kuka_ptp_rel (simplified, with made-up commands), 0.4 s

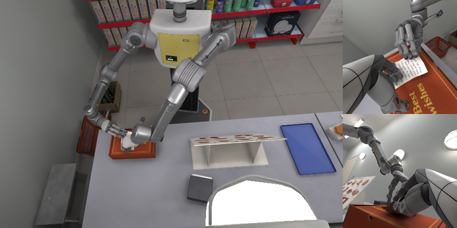R joints 3 43 0 94 142 -59 -66, 538 -272 913, 18 90 -40, 49 27 83, 1, tips 17 40 135, 25 57 136, 7 57 135, -12 56 132. L joints 112 4 -142 74 34 22 100, 597 -192 901, -15 10 -98, -27 95 14, 54, tips 13 -15 134, 25 -86 135, 7 -86 135, -11 -87 132. Torso joints 743. Base. Camera 952 155 1886, -50 -15 -85, -17 98 -7

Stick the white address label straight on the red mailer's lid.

R: PTP_REL {A1 -0.78, A2 0.25, A3 0.47, A4 0.74, A5 0.22, A6 -0.04, A7 0.10}
R: GRIP(26.8)
R: SET_thumb({thumb_x -2.7, thumb_y -13.6, thumb_z -1.2})
R: SET_index({index_x 0.0, index_y 9.8, index_z -0.1})
R: SET_middle({middle_x 0.0, middle_y 10.5, middle_z -0.1})
R: SET_ring({ring_x 0.0, ring_y 12.2, ring_z -0.3})
L: PTP_REL {A1 0.03, A2 0.00, A3 0.03, A4 0.05, A5 -0.01, A6 -0.06, A7 0.01}
L: GRIP(56.8)
